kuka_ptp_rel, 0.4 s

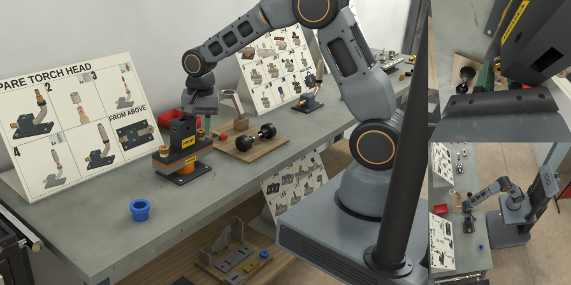R joints -13 25 101 0 54 -117, 508 102 108, 0 0 -100, 76 65 0, 25. Torso joints 482. Base. Camera -273 878 616, 61 -65 -45, -73 -69 1

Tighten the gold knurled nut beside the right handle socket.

PTP_REL {A1 0.00, A2 0.09, A3 -0.11, A4 0.02, A5 0.05, A6 47.06}
GRIP(16.6)
